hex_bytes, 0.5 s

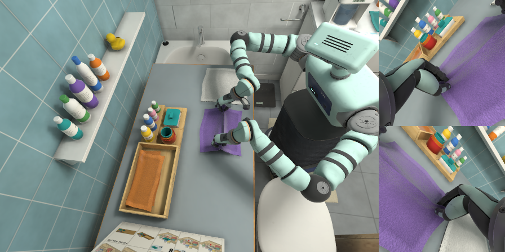R 75 848 565, 0 100 0, -99 0 15, 3, tips 12 33 103, 17 47 105, 3 52 104. L 48 849 376, 0 100 0, 99 0 -15, 4, tips 14 -29 103, 19 -42 104, 4 -50 104. Base. Camera 1693, -10 86 49, 99 11 0

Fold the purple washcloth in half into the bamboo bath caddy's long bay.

80080566F800800800FFF8008008008008008008008008007FD7FC668800800800FFF7FA7F48017FB81D806800800800800800800
